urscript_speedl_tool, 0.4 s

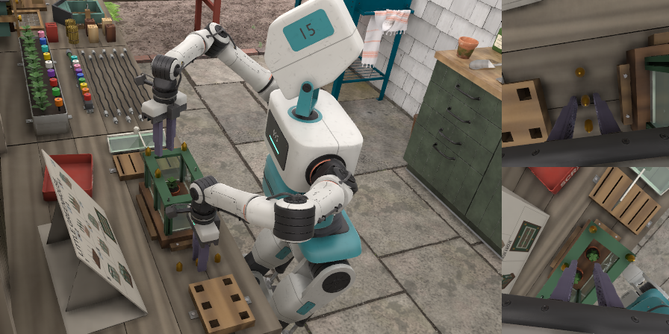R -158 859 1261, 0 100 0, 63 0 78, 34. L -24 1067 1022, 0 100 0, -39 0 92, 34. Base. Camera 1079, 7 58 81, 99 -11 0

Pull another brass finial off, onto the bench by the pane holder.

speedl(in_tool([-0.007, -0.013, 0.000, 0.00, 0.02, -0.32]), a=5) # right
rq_move(187) # right
speedl(in_tool([0.000, 0.003, -0.095, -0.04, -0.03, -0.11]), a=5) # left
rq_move(188) # left
set_base([0.000, 0.000, 0.000])
